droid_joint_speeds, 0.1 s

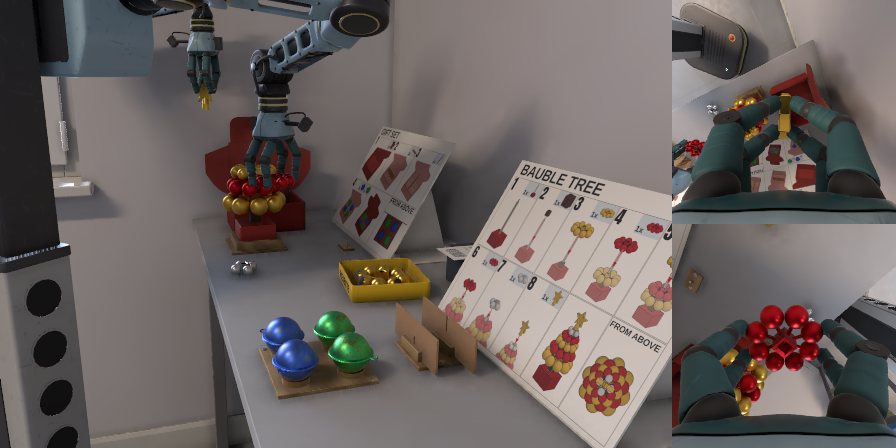R joints 81 57 -107 124 -108 72 71, 364 -189 959, 0 0 -100, -100 1 0, 74, tips 19 -45 131, 19 46 131, -19 46 131, -19 -45 131. L joints 83 31 -72 80 -99 103 70, 544 157 1130, -1 0 -100, 92 39 -1, 5, tips 19 12 130, 19 -9 130, -19 -11 130, -19 10 130. Torso joints 825. Base. Camera -596 -904 1168, 83 49 -25, 51 -86 0

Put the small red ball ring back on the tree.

[0.26, -0.50, 0.31, -0.35, 0.48, 0.32, -0.07, 0.47, 0.000, 0.000, 0.000, 0.000, 0.000, 0.000, 0.000, 0.000, 0.000, 0.000, 0.000, 0.000, 0.00, 0.00, 0.00, 0.00, 0.00, 0.00, 0.00, 1.00, 0.000, 0.000, 0.000, 0.000, 0.000, 0.000, 0.000, 0.000, 0.000, 0.000, 0.000, 0.000, 0.000, 0.000, 0.000, 0.00]
